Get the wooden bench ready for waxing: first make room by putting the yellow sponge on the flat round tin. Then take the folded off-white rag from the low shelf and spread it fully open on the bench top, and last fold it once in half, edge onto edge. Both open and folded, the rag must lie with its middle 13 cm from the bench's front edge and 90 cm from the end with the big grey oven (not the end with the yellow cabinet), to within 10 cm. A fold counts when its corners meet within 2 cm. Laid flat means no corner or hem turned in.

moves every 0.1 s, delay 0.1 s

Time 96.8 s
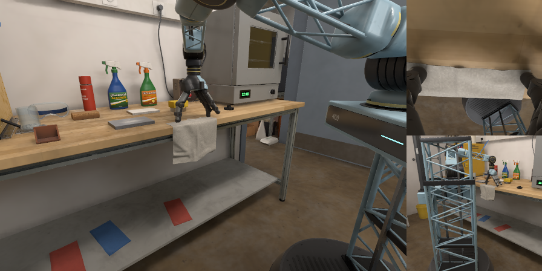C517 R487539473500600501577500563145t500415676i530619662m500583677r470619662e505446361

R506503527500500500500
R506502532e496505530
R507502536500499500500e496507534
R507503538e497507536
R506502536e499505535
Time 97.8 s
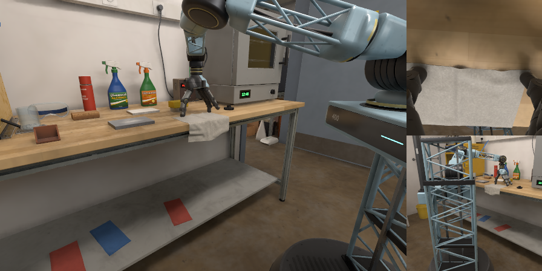C517 R488539502500600500577500564144t500415676i530619662m500582678r470619662e503450388

R489502517e500507517
R490502515e500507515
R491502513
R493502510
R496502506
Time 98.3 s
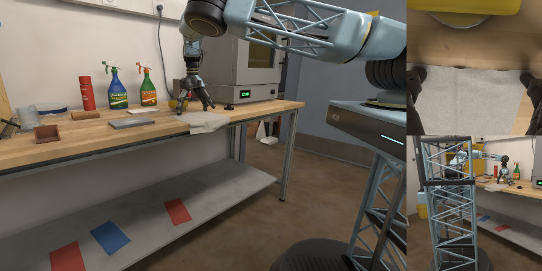C517 R483539509500600500577500564144t500415676i530619662m500583678r470619662e503453396

hold
hold
hold
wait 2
R497502505
R493502509
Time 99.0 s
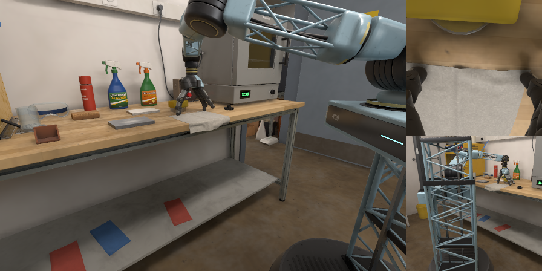C517 R482539510500600500577500564144t500415676i530619662m500583678r470619662e503453397

R492502512
R491502512
R491502512
R491502512
R492502511
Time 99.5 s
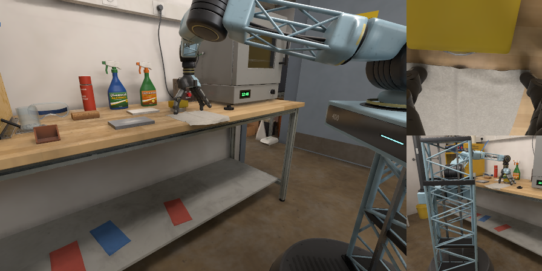C517 R478539515500600500577500564144t500415676i530619662m500582678r470619662e504455403

R493502510
R496502507
hold
hold
hold
R500494500t500506502m500491503r500504496e500499498
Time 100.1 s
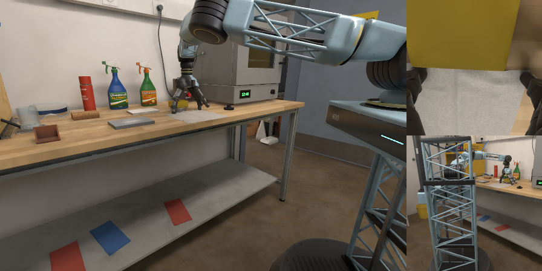C517 R475539519500600500577500564144t500415676i530619662m500583678r470619662e505456408

R501484499t500514503i500501499m500480504r500501499e501494498
R502470498t500521504i500497502m500468504r500498502e503486496
R505460495500499501500t500521503i500494504m500469502r500495503e504479493
R509453491503500503500t500492498i500508493m500511497r500508493e504472480
R514451486506501505500t500489496m500518496e504467468
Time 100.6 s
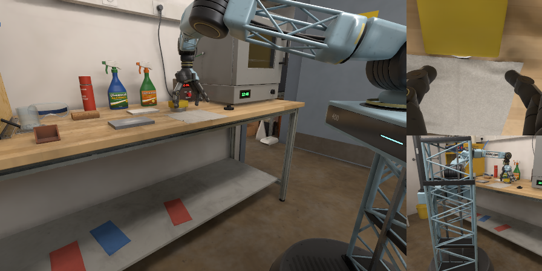C517 R477526517499600501576500565093t500434680i530611668m500551682r470614666e506448403

R516450483507501505500t500491496m500517496e506464461
R517451483507500505500t500503498m500500498e508465462
R516455485507501505500t500509499m500492499e508470466
R514460486506501504500t500511500m500490500r500501499e509475470
R509475491t500511500m500489500e506484482
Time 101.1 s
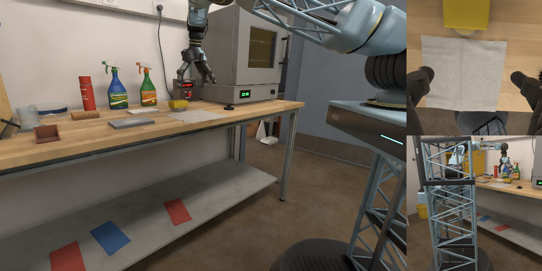C517 R484502510489598513578500563112t500429676i530622659m500565678r470624657e510432385

R504491497501500500500t500509500m500489500e502495494
R500500501500500500500m500488500
Rt500506500m500488500
Rt500507500m500488500
R500500500t500509500m500488500
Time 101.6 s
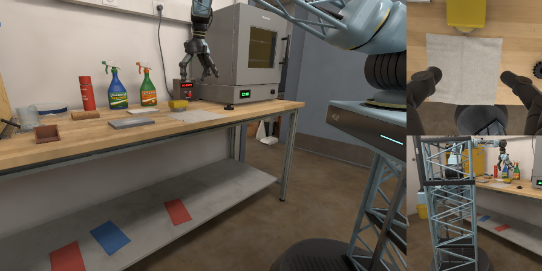C517 R486498508487598515578500563088t500439676i530622659m500550678r470625657e511430383

Rt500509500m500488500
Rt500509500m500488500
Rt500509500m500488500
Rt500511500m500495500
Rt500512500m500495500
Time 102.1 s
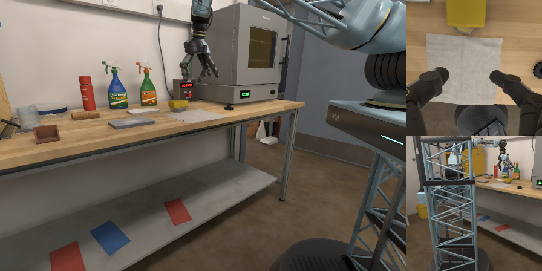C517 R486498508487598515578500563056t500451676i530622659m500531678r470625657e511430383

Rt500512500
Rt500512500
Rt500503499i500502498m500495499
Rt500510497i500499501m500484495r500495505
R500502501t500503500i500502498m500499500r500500501
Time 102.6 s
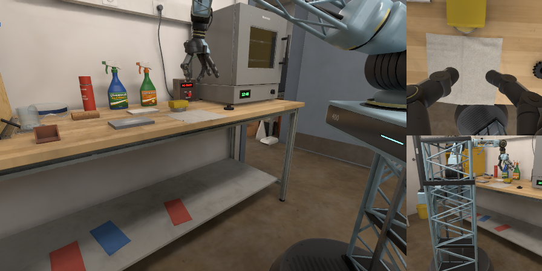C517 R486498508487598515578500563038t500465676i530622659m500526678r470625657e511430383

R501508505t500504500
R502517510499500499500t500503501r500502498
R502527517t500501500i500502498m500499500r500500499
R502535521498500499500t500499500m500502500e494520524
R504542525498500499500t500501500i500504496r500504496e493525529
